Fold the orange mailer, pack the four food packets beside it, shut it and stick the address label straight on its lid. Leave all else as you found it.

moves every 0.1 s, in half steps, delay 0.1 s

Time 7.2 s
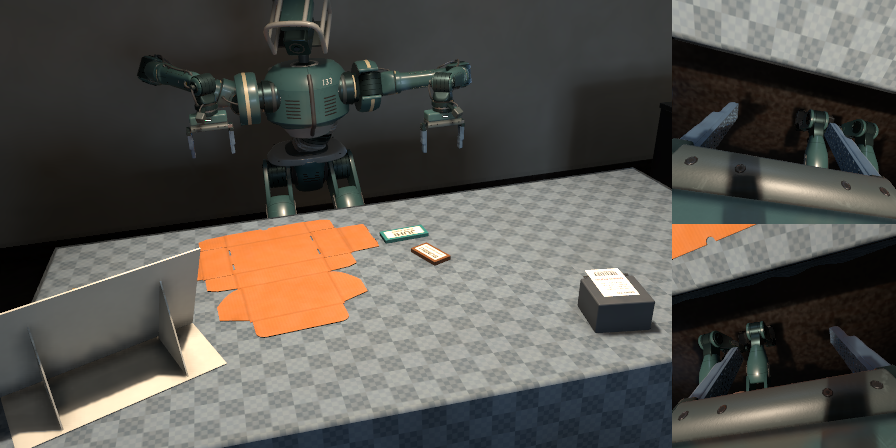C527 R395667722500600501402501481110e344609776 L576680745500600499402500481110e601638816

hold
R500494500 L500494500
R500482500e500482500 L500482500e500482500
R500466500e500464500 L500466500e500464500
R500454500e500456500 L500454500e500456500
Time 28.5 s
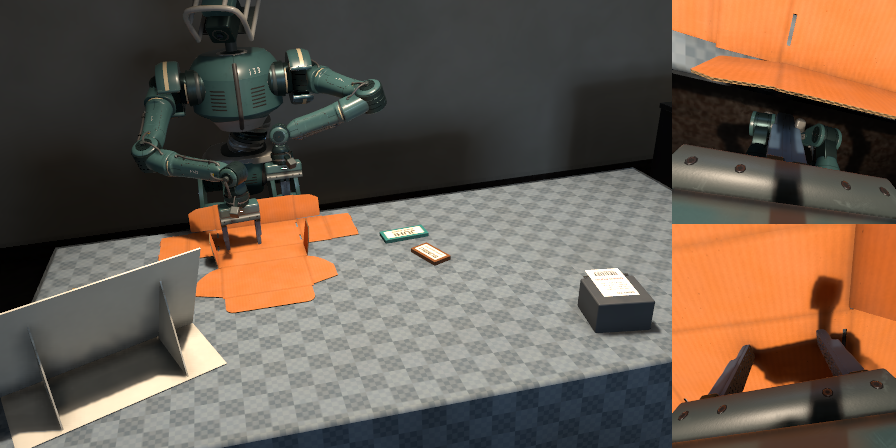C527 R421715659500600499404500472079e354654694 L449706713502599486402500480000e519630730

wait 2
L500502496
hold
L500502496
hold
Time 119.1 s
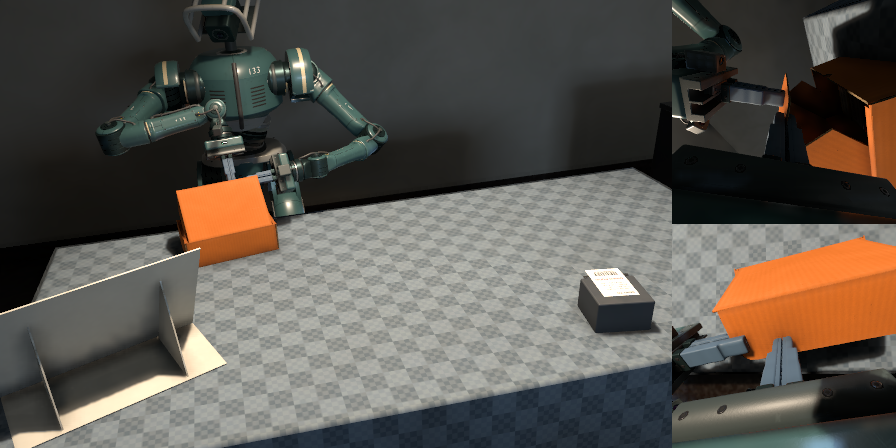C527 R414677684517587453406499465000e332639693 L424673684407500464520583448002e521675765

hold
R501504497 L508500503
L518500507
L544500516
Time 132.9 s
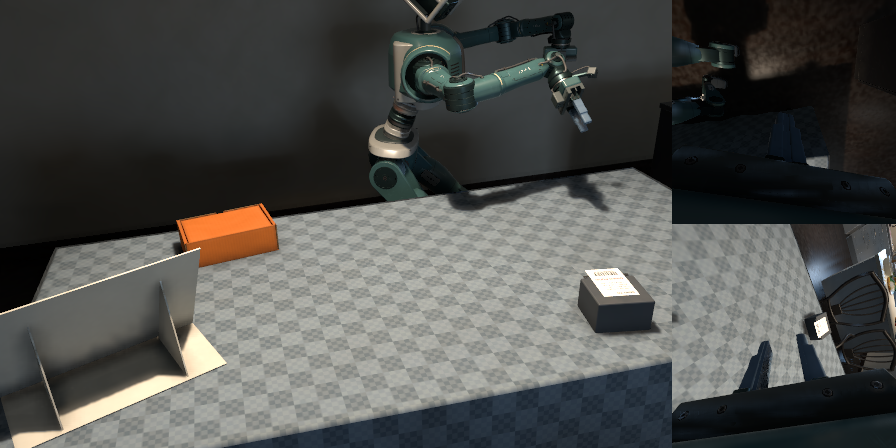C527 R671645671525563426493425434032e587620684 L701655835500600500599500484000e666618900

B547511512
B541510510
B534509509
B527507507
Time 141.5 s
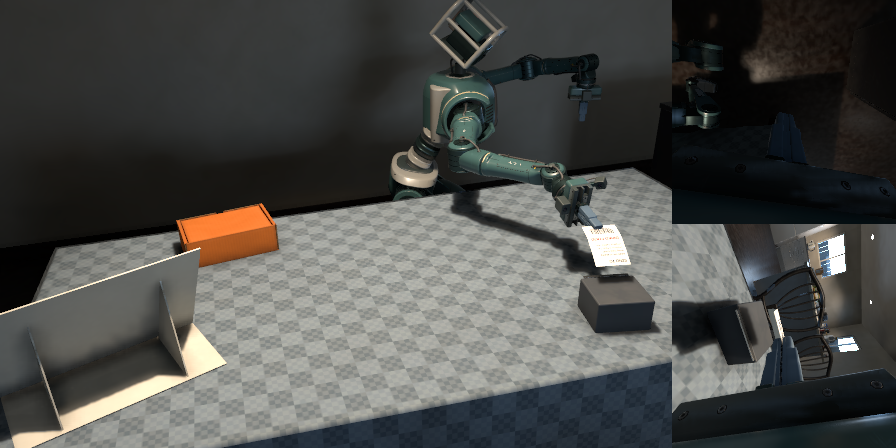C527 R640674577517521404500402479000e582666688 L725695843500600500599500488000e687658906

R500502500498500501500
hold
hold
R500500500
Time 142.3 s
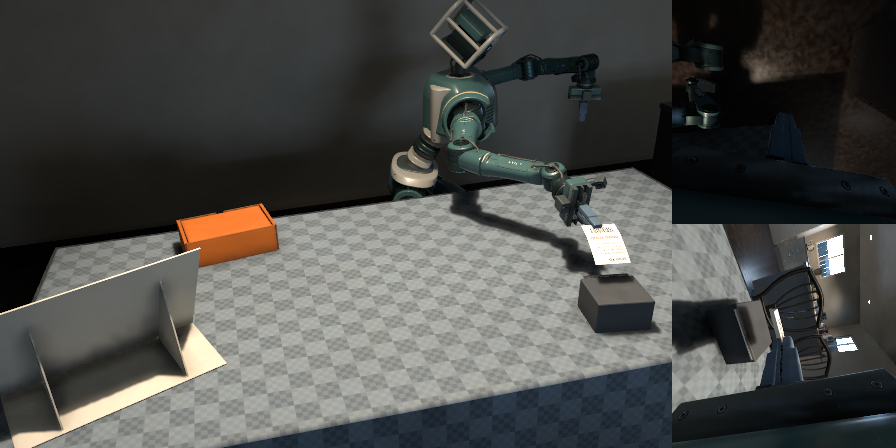C527 R640674577517520404501402480000e582666688 L725695843500600500599500488000e687658906

hold
R500498500 L500498500
R500488500e500496500 L500488500e500488500
R500476500e500482500 L500474500e500474500
R500464500e500468500 L500464500e500464500
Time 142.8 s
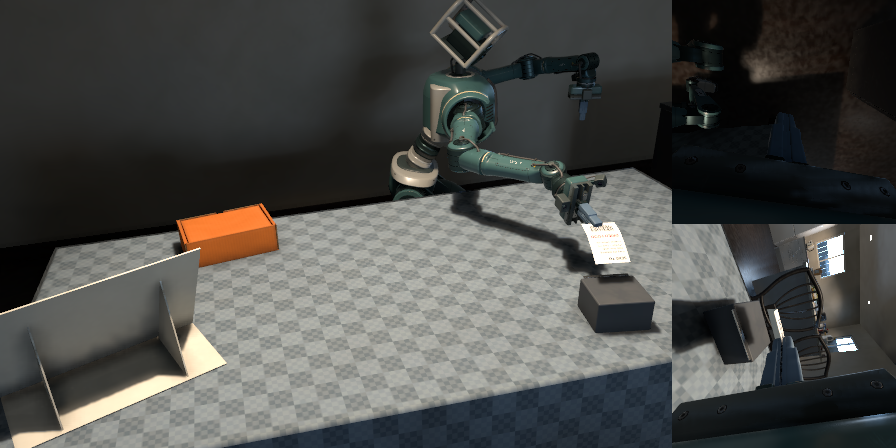C527 R640672577517520404501402480000e582665688 L725692843500600500599500488000e687655906

R500454500e500464500 L500456500e500458500
R500454500e500462500 L500454500e501460497
R500460500e500462500 L500458500e502462499
R500460500e500460500 L500460500e500460500
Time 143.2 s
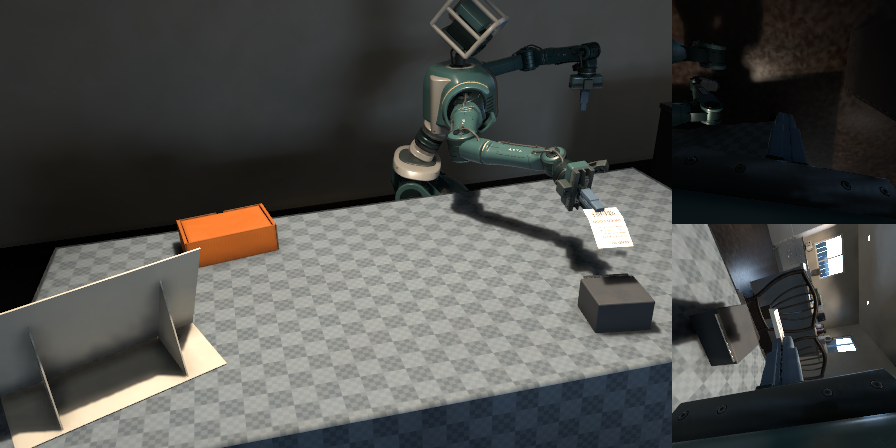C527 R640662577517520404501402480000e583656688 L725682843500600500599500488000e687646906

R500460500e500460500 L500462500e500460500
R500460500e500460500 L500460500e500460500
R500462500e500460500 L500462500e500462500
R500462500e500460500 L500462500e500460500
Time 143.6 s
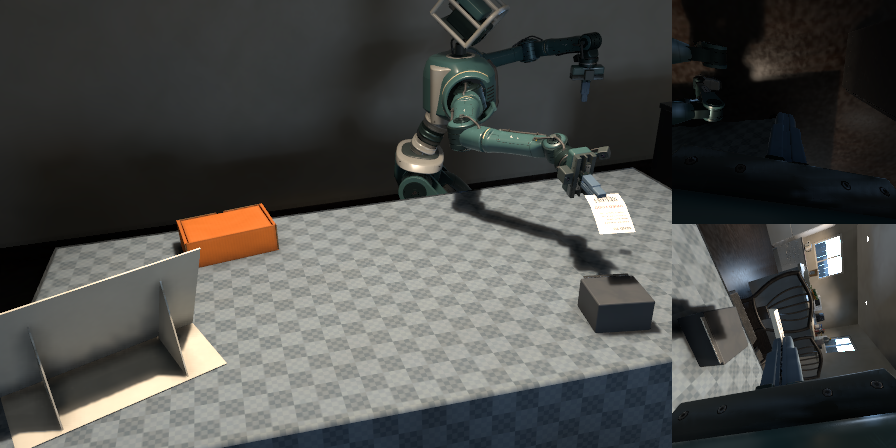C527 R640653577517520404501402480000e582648688 L725674843500600500599500488000e687638906

R500462500e500460500 L500462500e500460500
R500460500e500460500 L500460500e500460500
R500462500e500460500 L500462500e500462500
R500460500e500460500 L500460500e500460500
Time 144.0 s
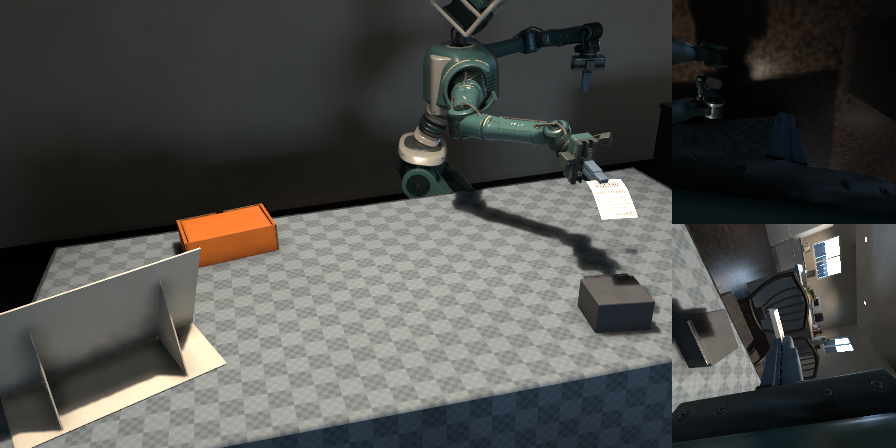C527 R640645577517520404501402480000e582639688 L725665843500600500599500488000e687629906

R500458500e500460500 L500458500e500458500
R500460500e500460500 L500460500e500460500
R500468500e498462501 L500468500e500464500
R500476500e498466501 L500476500e501470502
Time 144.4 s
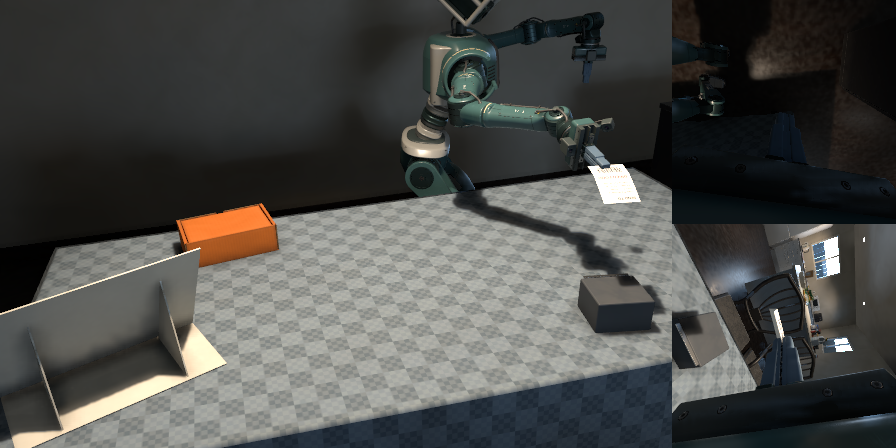C527 R640637577517520404501402480000e582632688 L725657843500600500599500488000e687622906

R500488500e498480501 L500488500e501484502
hold
hold
hold
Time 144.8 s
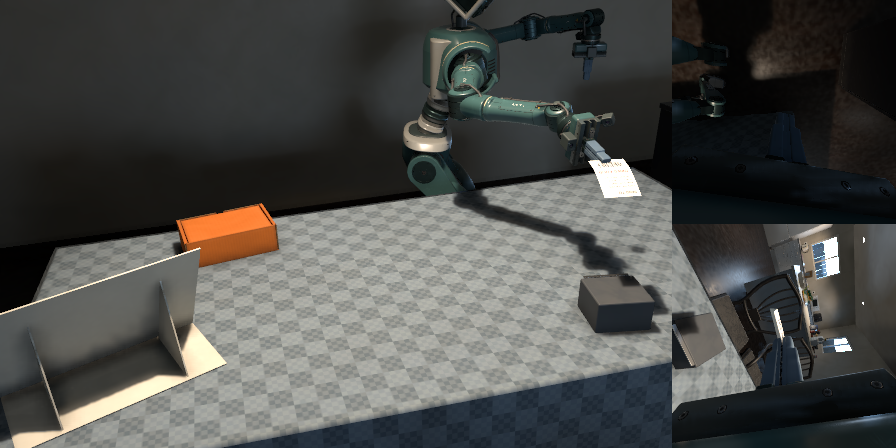C527 R640635577517520404501402480000e582627688 L725655843500600500599500488000e687618906

hold
R527498543501492502500
R554498586503484503500
R562498604503480503500
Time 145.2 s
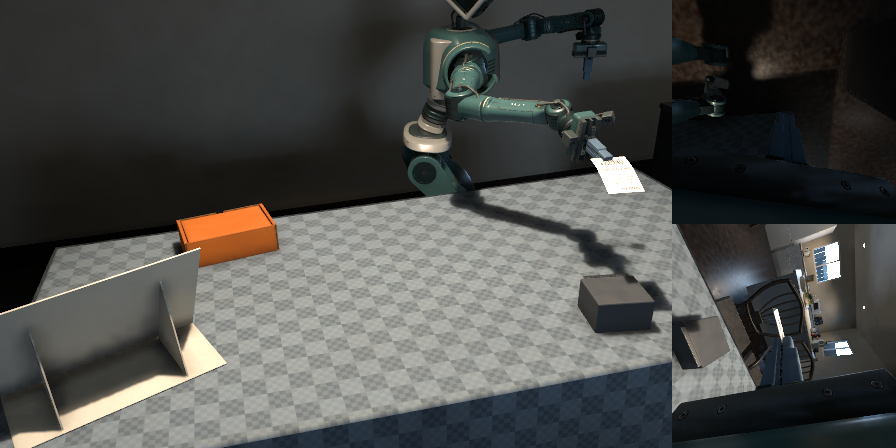C527 R646634586523521405503402479000e578628689 L725655842500600500599500488000e687618906

R563500602502480504500
R565500601502480506500e476508510
R563500602504480505500e487506505
R563500602503480503500e491502504
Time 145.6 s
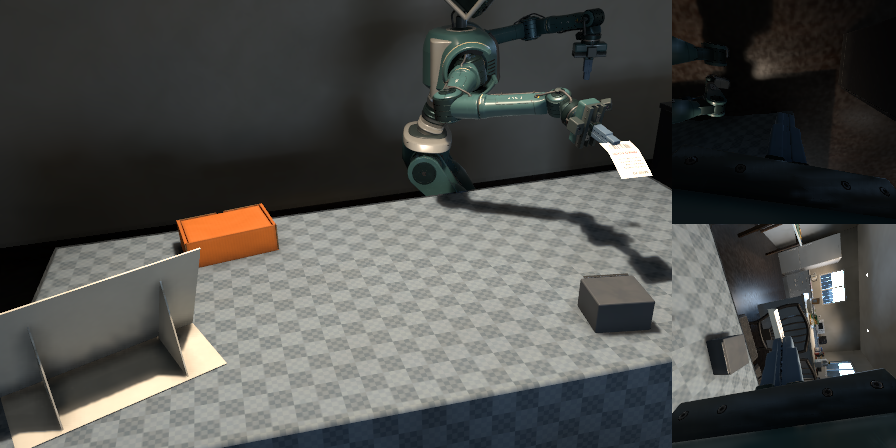C527 R659634609536524410509403478000e572630691 L725655843500600500599500488000e687618906

R563500602503480503500e496498502
R563500602504480505500e504500498
R563500602504480505500e511498495
R565500601503480503500e517498493
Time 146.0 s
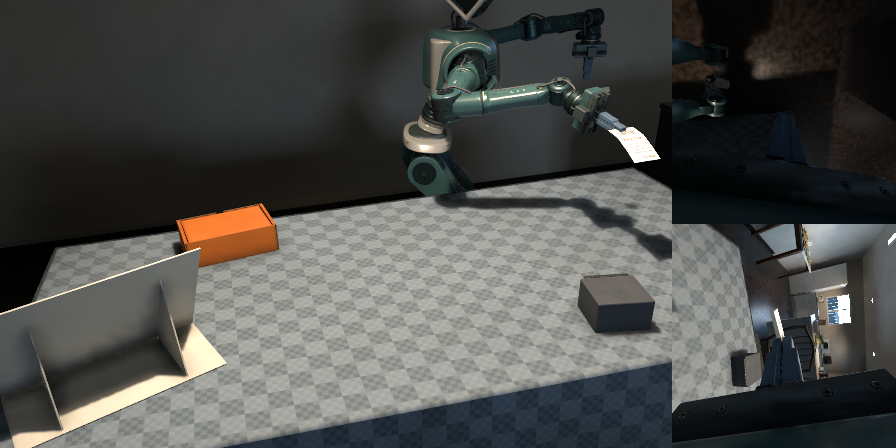C527 R670635629546527416515404477000e571630692 L725655843500600500599500488000e687618906

R565500601502480504500
R565500601502480506500
R563500602504480505500
R563500602503480503500
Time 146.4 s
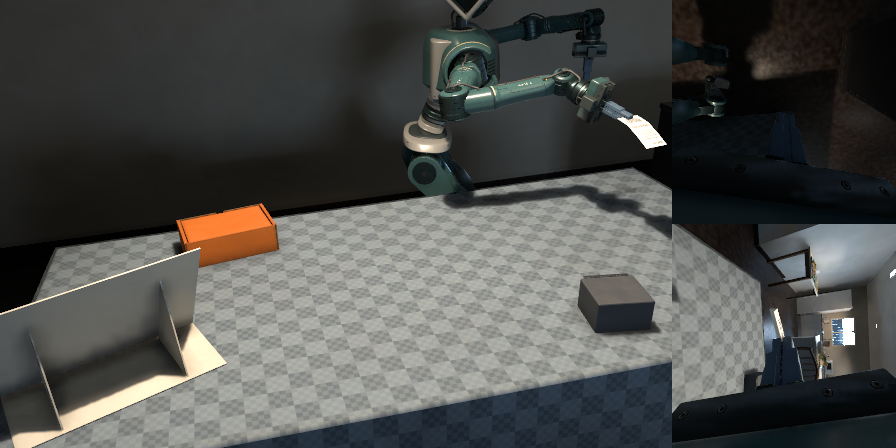C527 R685635654559531425522405478000e579627689 L725655843500600500599500488000e687618906

R564500603503480503500
R564502599504480505500
R565500601504480505500
R562500600503482503500
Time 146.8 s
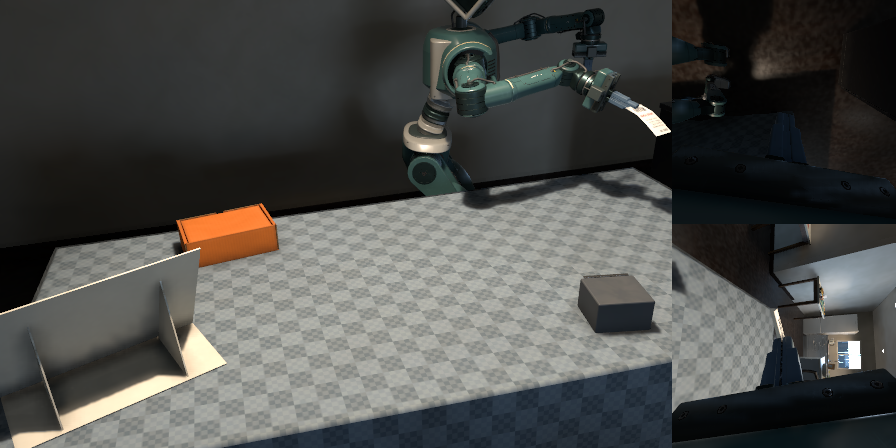C527 R697635674567534434527406479000e588625687 L725655843500600500599500488000e687618906

R560500600503480503500
R562500600502480504500
R563502602502480504500e582478504
R563506602504480505500
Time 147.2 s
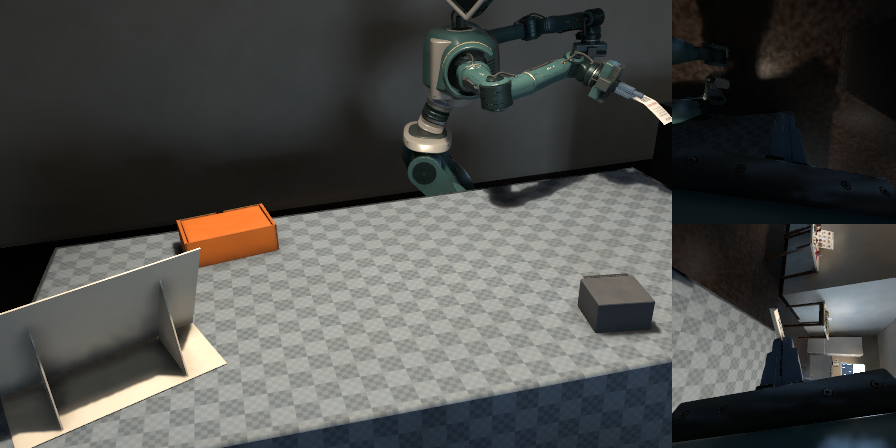C527 R712635700576538447533407482000e609620686 L725655843500600500599500488000e687618906

R561510598503480503500
R552536582503480503500
R540552563503482503500
R521538534501488502500
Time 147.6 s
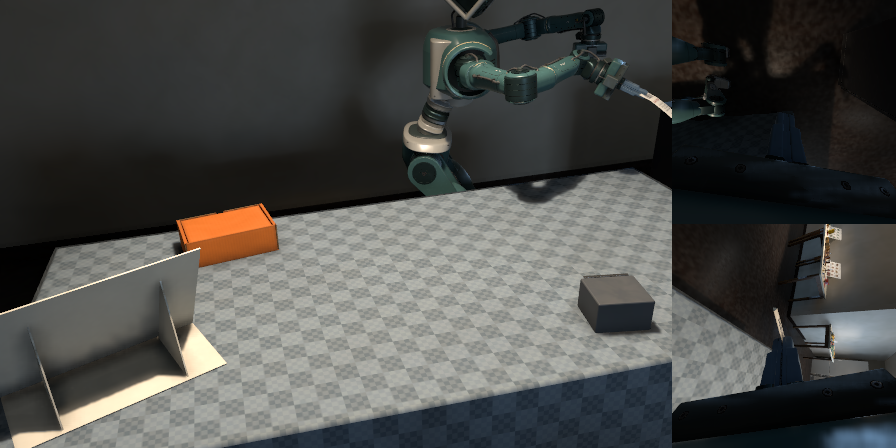C527 R723642718582541459538409485000e624619689 L725655843500600500599500488000e687618906

hold
hold
hold
R500500500 B499500500
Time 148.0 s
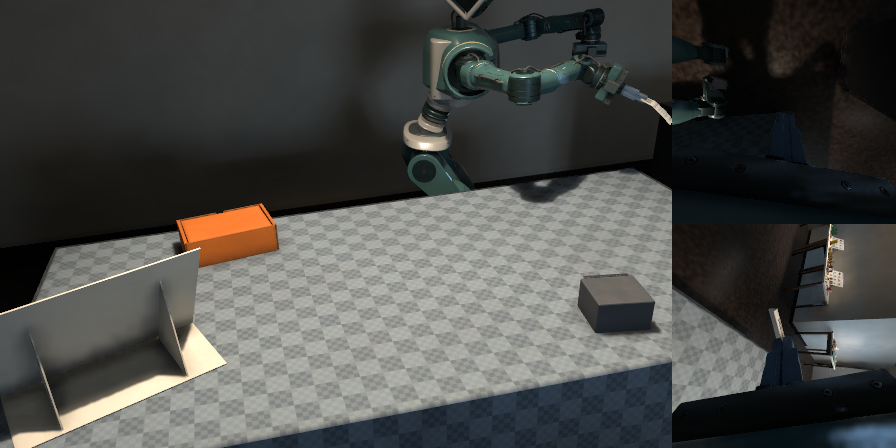C527 R724644719582541461539409486000e624619689 L725655843500600500599500488000e687618906

B494499498
B484498494
B472497489
B462496486
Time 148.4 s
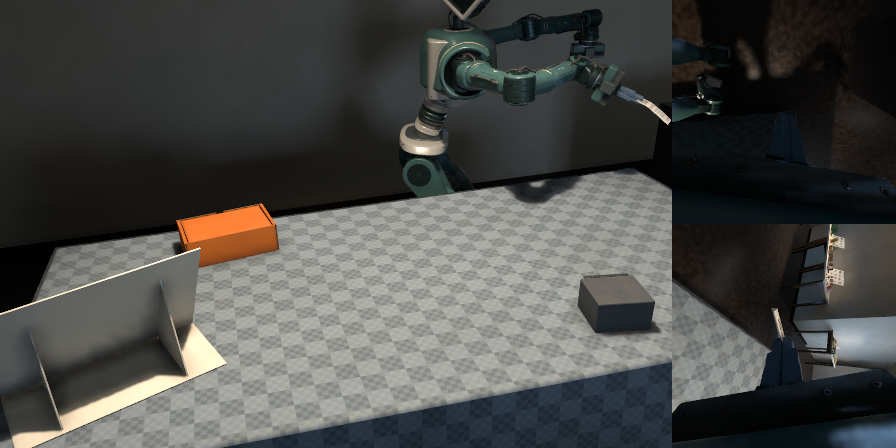C527 R719644718582541460539409485000e620619689 L721655841500600500599500487000e685618905

B453495483
B446494480
R498498501 B440493477
B437493476
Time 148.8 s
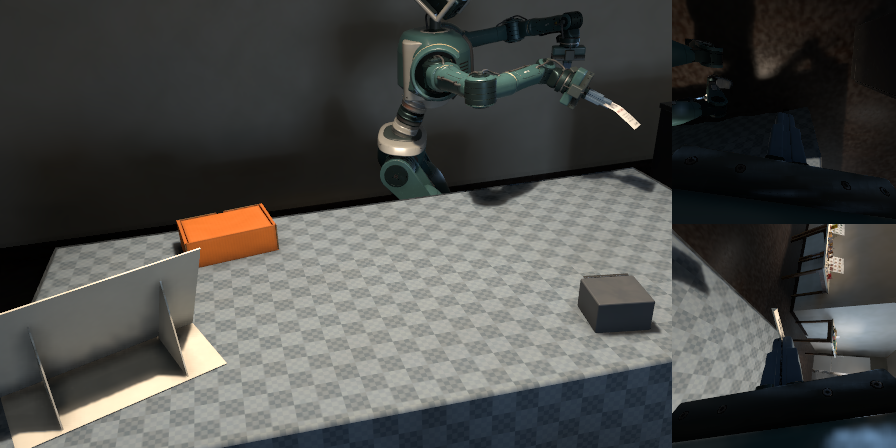C527 R686644711579541455537409483000e584619688 L696655834500600500598500481000e664618900

B435494475
B435494476
B439494477
B444494479
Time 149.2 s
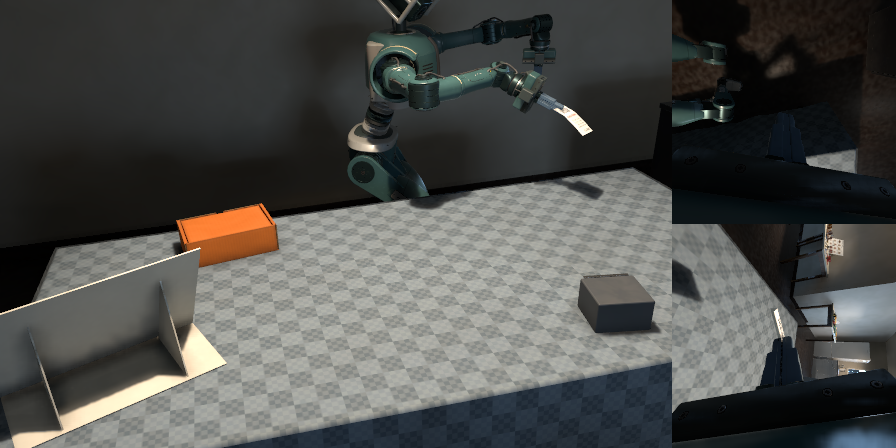C527 R649643706576541449536409480000e546619691 L668655828500600500596500473000e641618896

B451495481
B459495484
B468496487
B479498492
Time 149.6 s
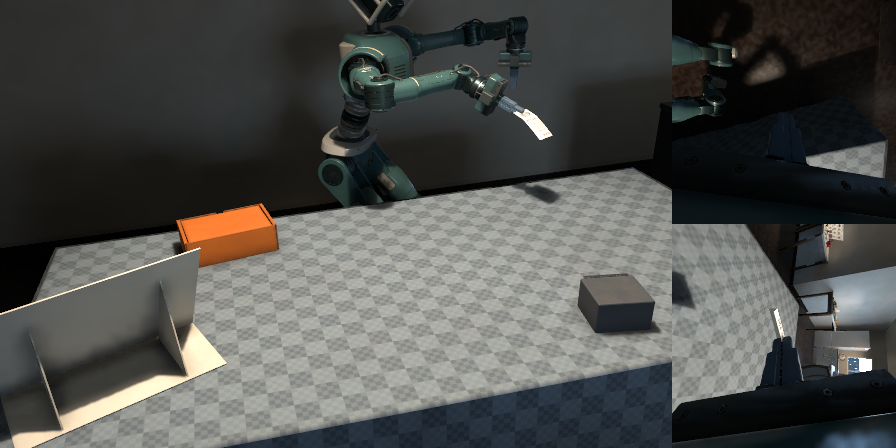C527 R624643704573541445535409478000e520619694 L649655824500600500595500468000e626618894

B489499496
B496498498
B496495494
B491490488
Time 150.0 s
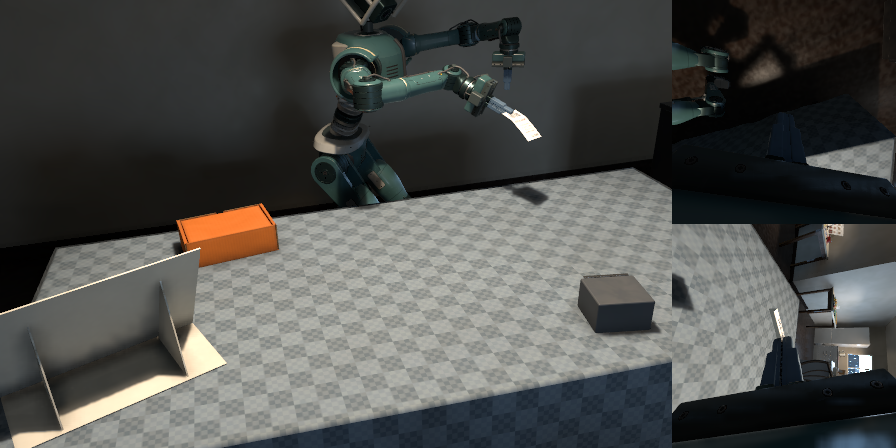C527 R619644702572541444535409478000e515619694 L646655823500600500594500467000e623618893

B484485481
R497500499502500499500 B479480476
R497500499 B475477472
B472474467
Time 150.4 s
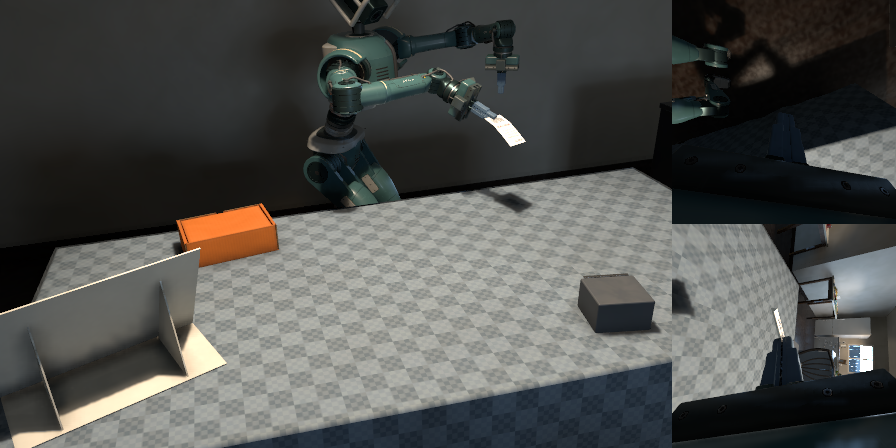C527 R603644693569541440533409475000e502619691 L637655811500600500592500462000e619618884

B468471463
B466469460
B464466458
B463465456
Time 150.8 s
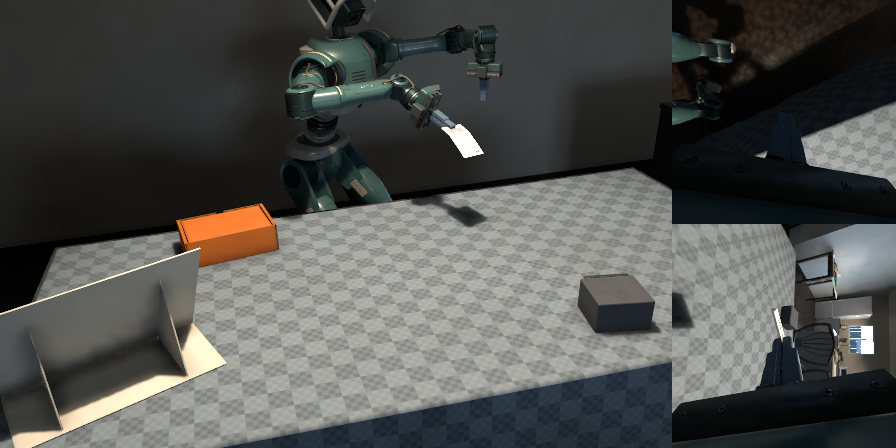C527 R564644674560541432530409471000e459619686 L613655787500600500587500450000e604618860

B462465455
B462465455
B462466456
B464467457
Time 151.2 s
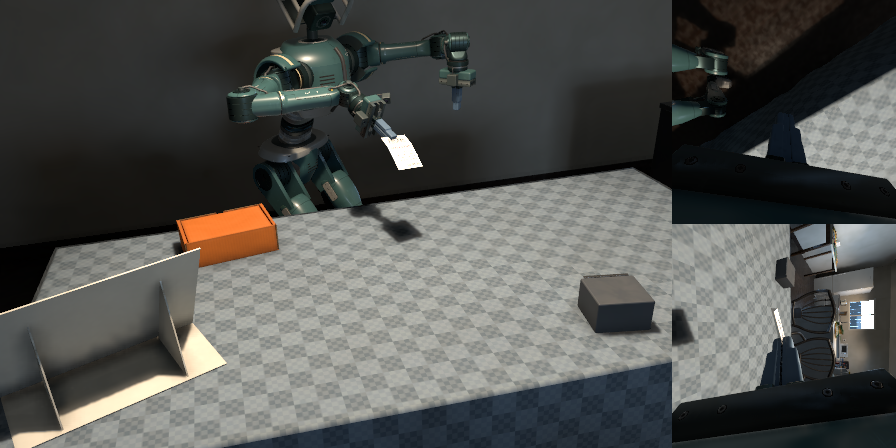C527 R526644662552541425526409468000e429619686 L588655768500600500580500440000e590618844

B466468460
B468470462
B472474467
B476477471
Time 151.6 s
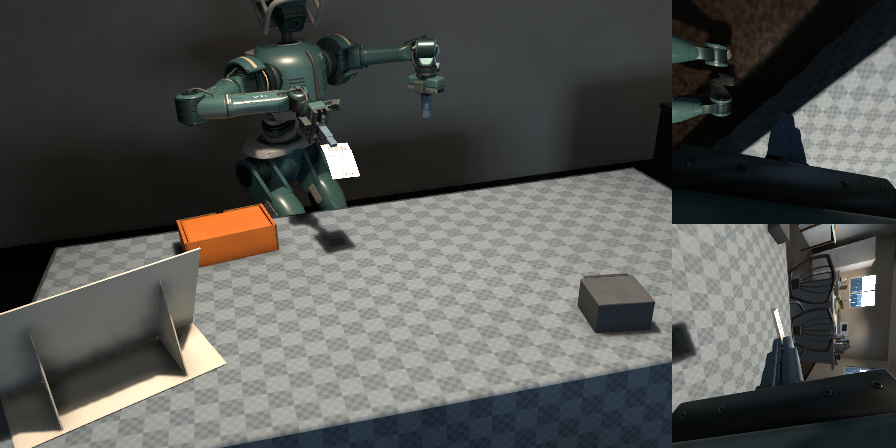C527 R483644654541541419521409465000e385619692 L559655751500600500571500430000e569618824

B480480476
B484485481
B488489486
B494494492
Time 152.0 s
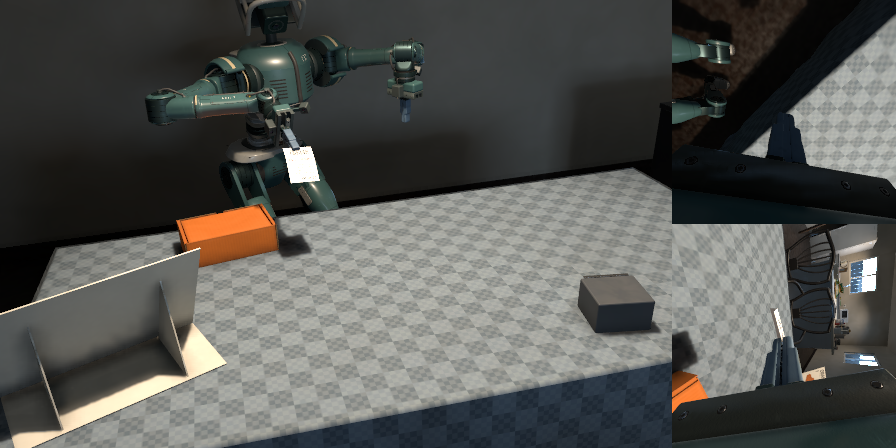C527 R464644653537541417519409463000e370619695 L545655745500600500567500426000e560618818

B498497496
B501497494
B502492487
B502487478
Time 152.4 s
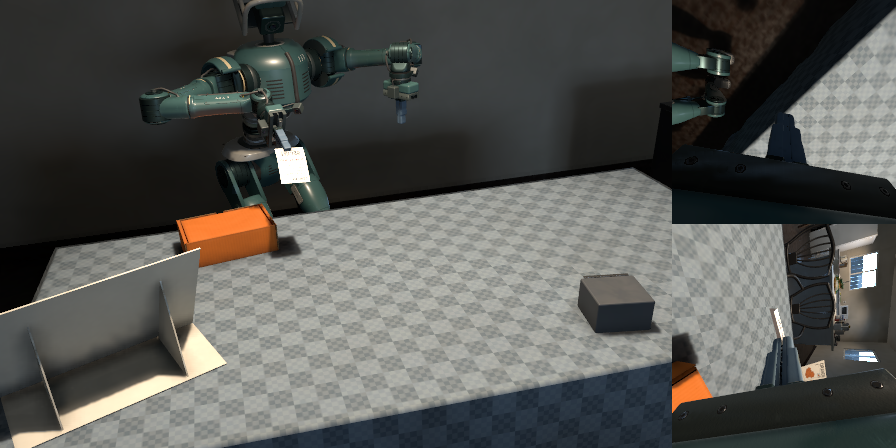C527 R458643651534541416519409463000e363619696 L542655741500600500565500424000e557618813

B503482469
B504477462
B504474456
B504471450
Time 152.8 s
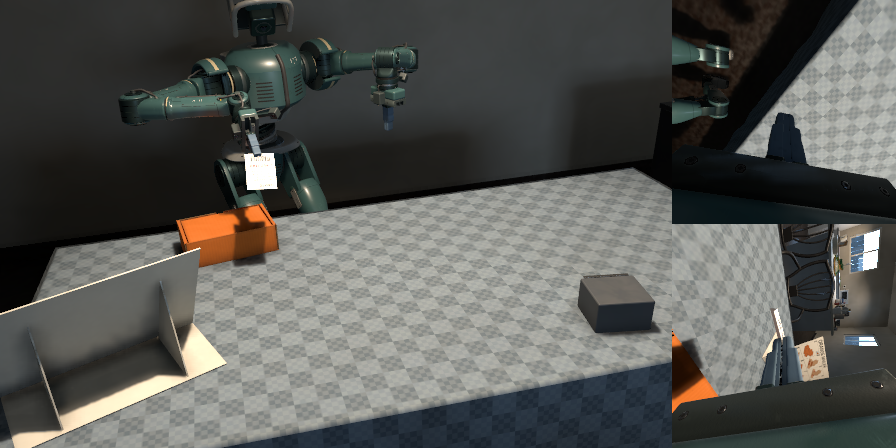C527 R433644642525541412514409461000e345619697 L527655722500600500556500417000e550618792

B504468445
B505465441
B505464439
B505463437
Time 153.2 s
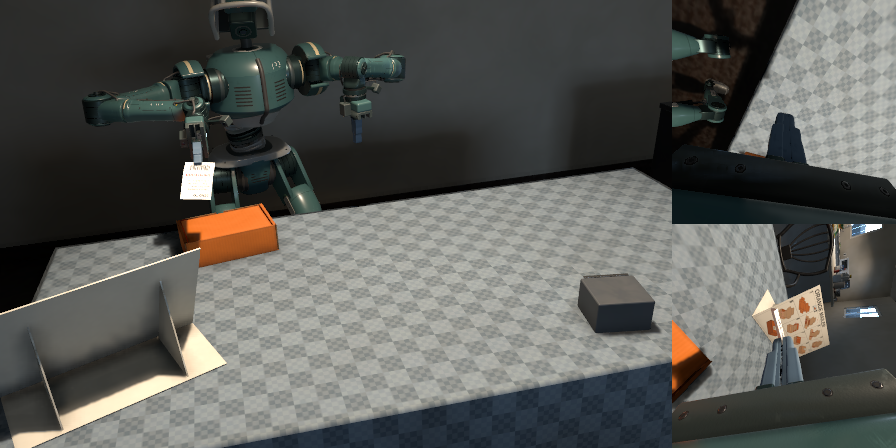C527 R392644634509541409507409459000e315619704 L498655696500600500540500409000e534618760

B505463437
B505464438
B505465440
B504466442
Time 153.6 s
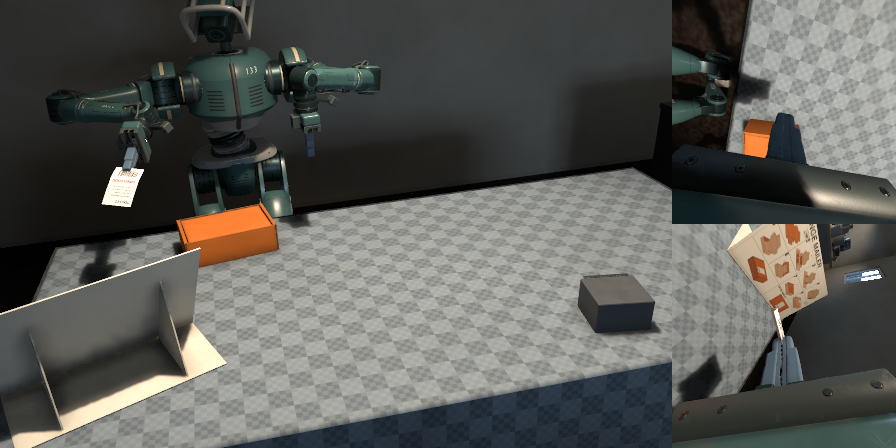C527 R347644633491541409499409459000e285619717 L464655674500600500522500402000e511618730

B504468446
B504471450
B504475456
B504478463
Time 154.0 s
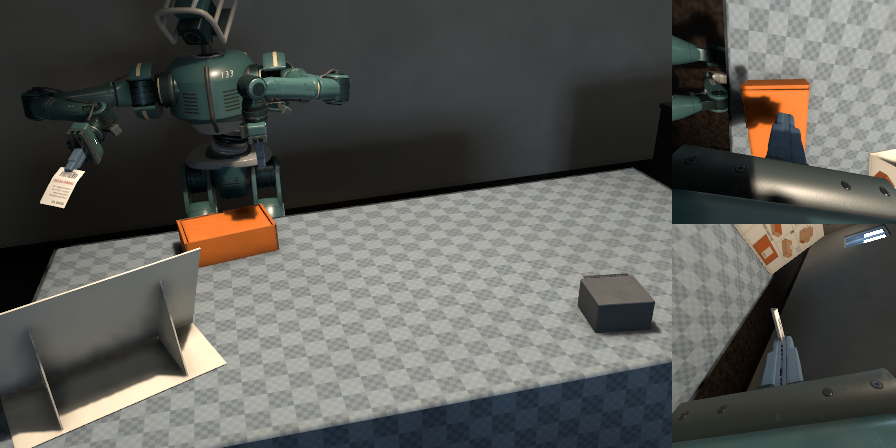C527 R315644638479541411493409459000e267619728 L436655662500600500508500400000e493618714

B503483471
B502487477
B501492485
hold
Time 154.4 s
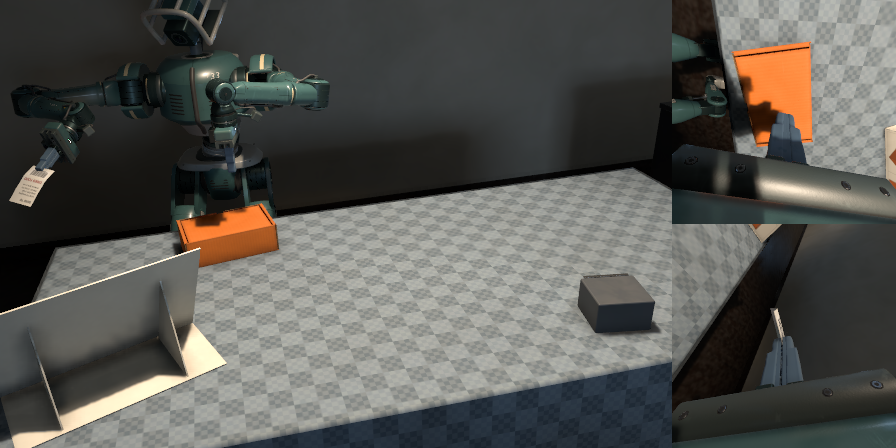C527 R296644644471541414490409460000e255619739 L418655657501600500500500400000e478618702

hold
hold
hold
hold
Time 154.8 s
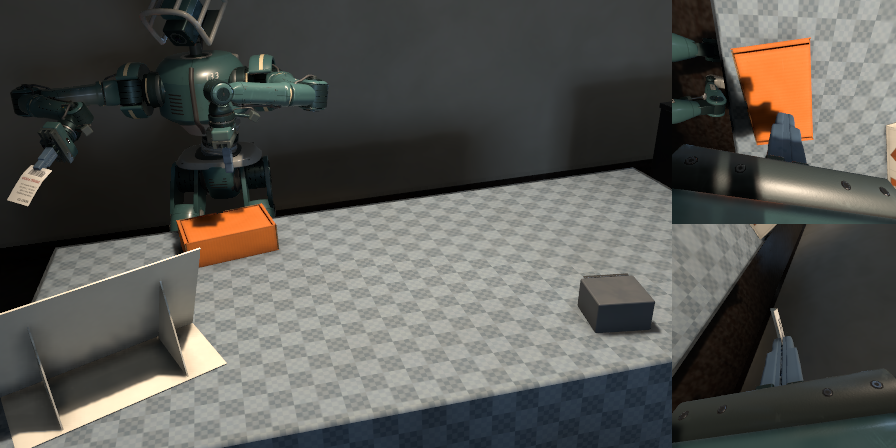C527 R295644644471541414490409460000e254619740 L418655657500600500500500400000e477618701

R551508509502490499500 L498520470500488500500
R603518517504480498500 L498540438500474500500
R624522521506478498500 L497550427500470500500
R620522523506478498500e535496439 L497552432500470500500
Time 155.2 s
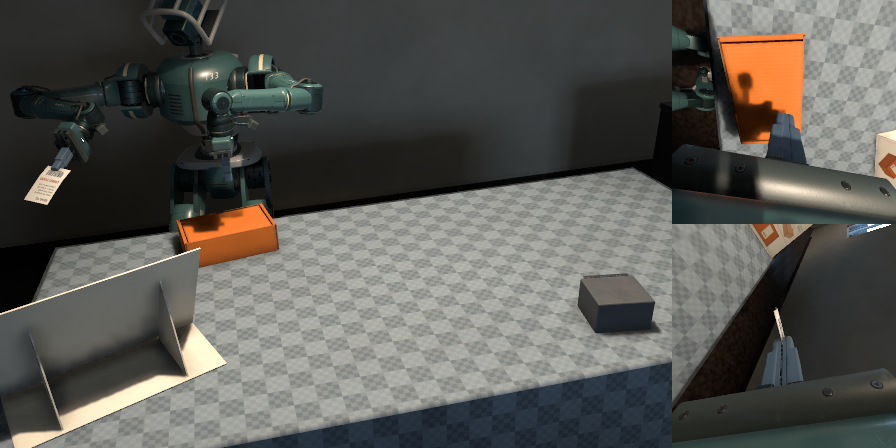C527 R313647647481544412493410457000e257620732 L417662647500600500515500401000e471621698

R618522522505478496500e536492441 L498560449500470500500
R618522522505478496500 L498564464497472499500
R620520521506478498500 L500542480497482499500
R620520523506476498500 L499514494498494501500
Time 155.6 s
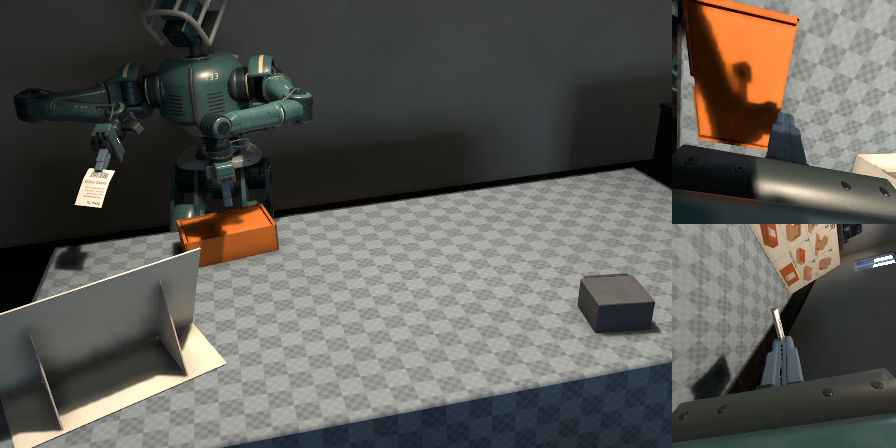C527 R339651653497547412499412453000e268619718 L417674638500600500533500406000e465626696

R620520521505476496500
R617522520505478496500e566504441 L500500500
R618522522506478498500e576500444
R620522523506476498500
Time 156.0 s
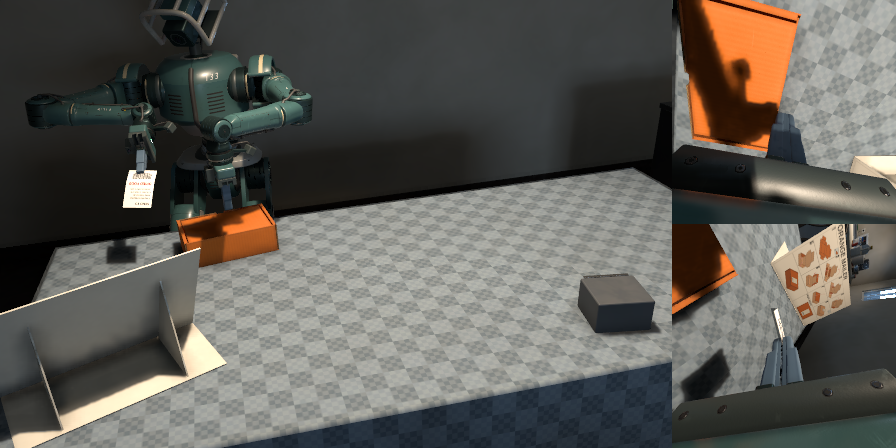C527 R365656658513550415505414450000e283620705 L417674638500600500533500406000e465626696

R618522522505476496500
R620522521505478496500
R618526522506478498500 L500500500
R613532521506476498500e580516474 Le501500502
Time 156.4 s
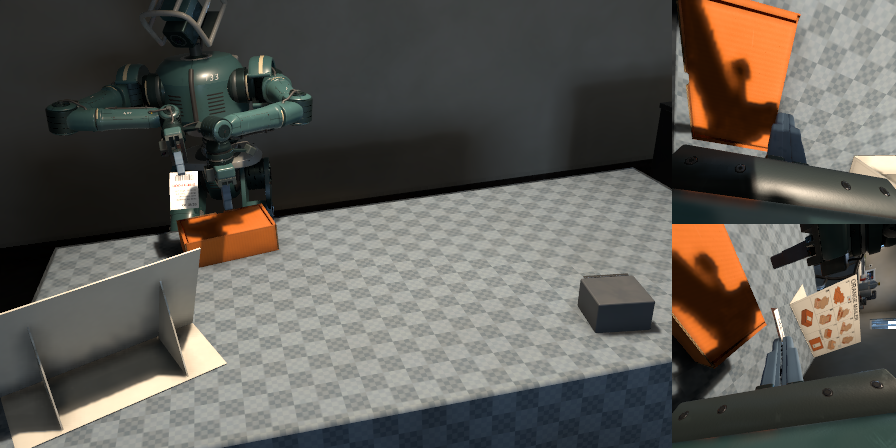C527 R391661663528553420512416448000e302625696 L417674638500600500533500406000e465626696

R597550518505476496500e563524484
R573566514503478497500 Le500496500
R540548507502486499500
R512514502
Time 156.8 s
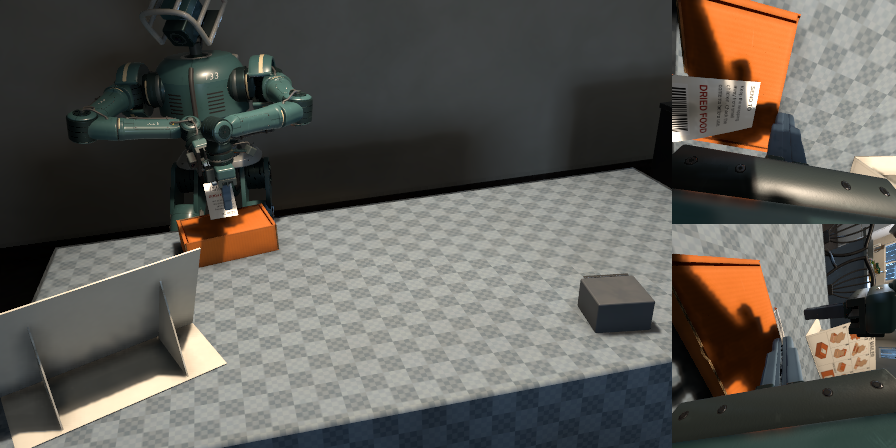C527 R408672666540555426518417448000e312630694 L417674638500600500533500406000e465626696

hold
hold
hold
hold
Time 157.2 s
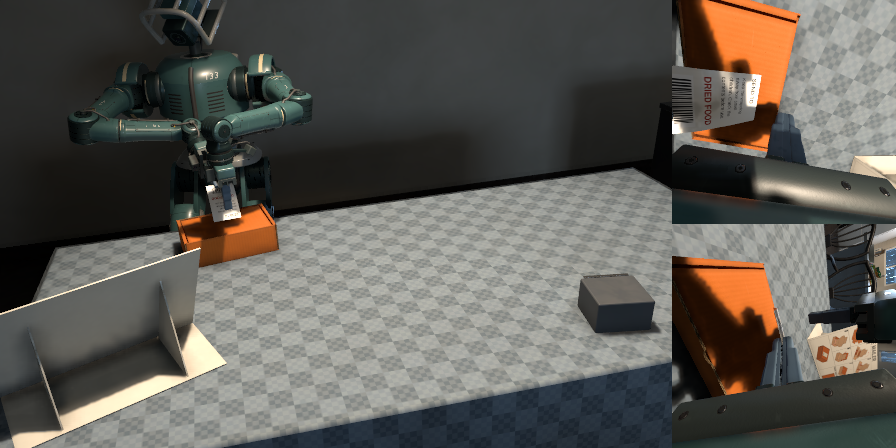C527 R408672666540555427519417448000e312630694 L417674638500600500533500406000e466626696

hold
L502500499
hold
hold
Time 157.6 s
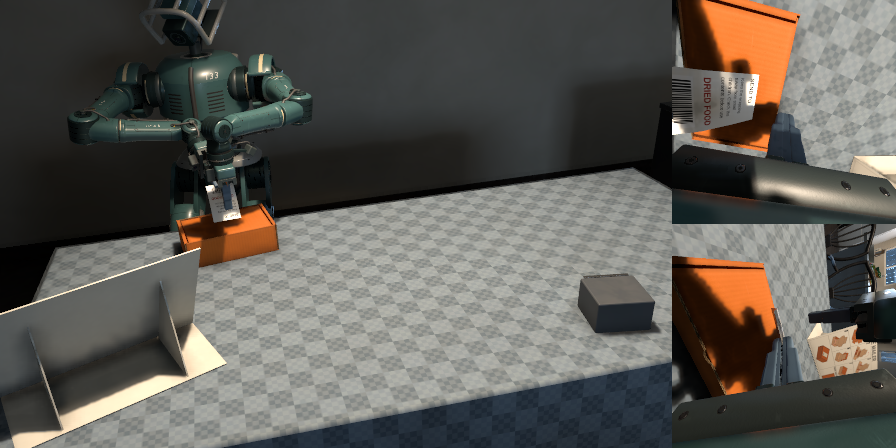C527 R408672666540555427519417448000e312630694 L417674638500600500533500406000e466626696

hold
R502534504
R503566507 L499504503
R502566510 L495526515
R498548510 L490552528
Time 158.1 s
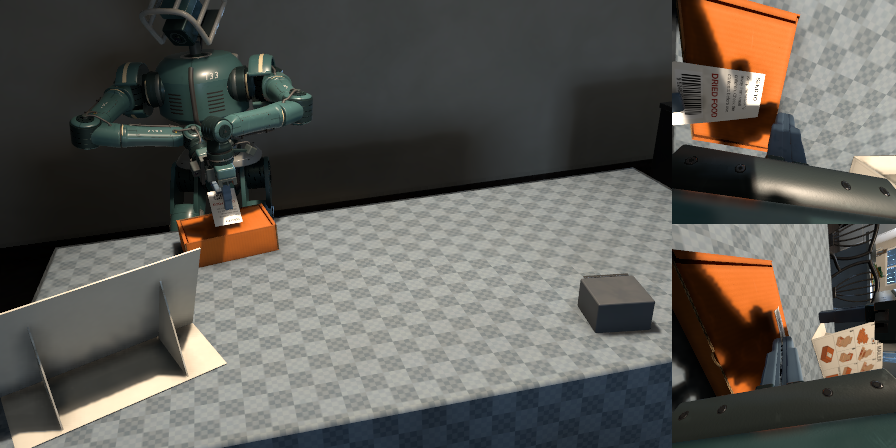C527 R408681667540555427519417448000e313637695 L417675639500600500533500406000e466627697

R496540510 L487564536
R495534509 L487558536
R496522506 L492536523
R499508503
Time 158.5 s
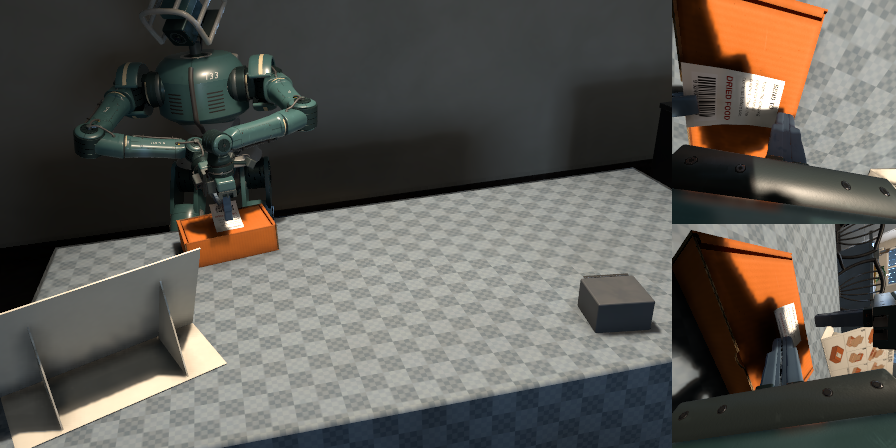C527 R407689670540555427519417448000e313642696 L415687646500600500533500406000e469633698

hold
hold
hold
hold
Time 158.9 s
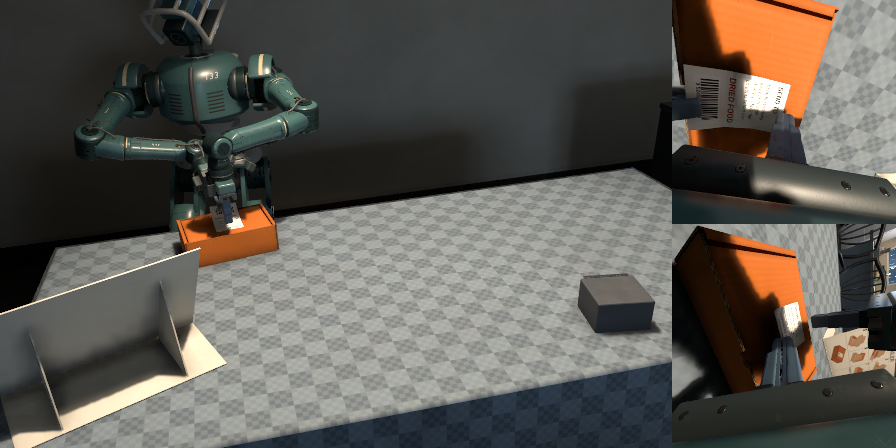C527 R407689670540555427519417448000e313642696 L414688646500600500533500406000e469633698

R502498499
hold
hold
hold
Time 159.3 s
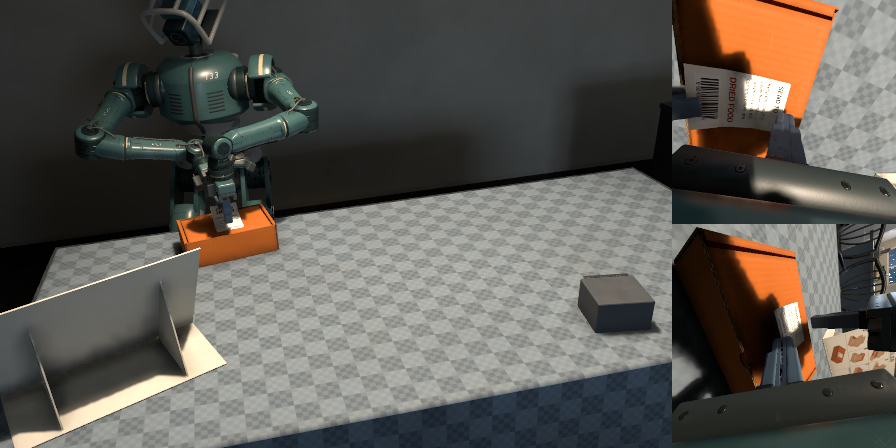C527 R407689670540555427519417448000e313642696 L414688646500600500533500406000e469633698

L500516515
L500532526
L502536519
R500500500502500499514 L501526506
